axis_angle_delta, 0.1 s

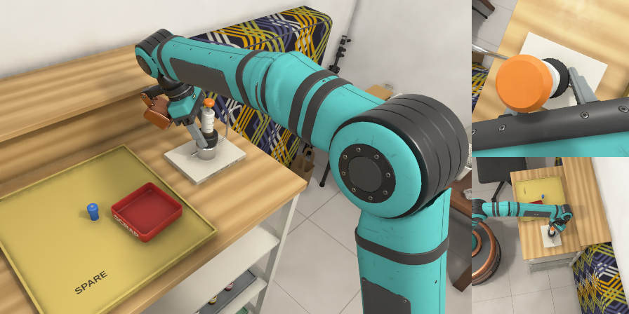R 695 -319 876, -45 -17 -88, -35 94 -1, 54. Camera 311 295 1438, 33 -68 -65, -86 -50 10

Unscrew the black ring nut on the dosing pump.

position: -0.3 0.4 0.1; rotation: 0.00 0.00 1.00 32.5; gripper: 4.4
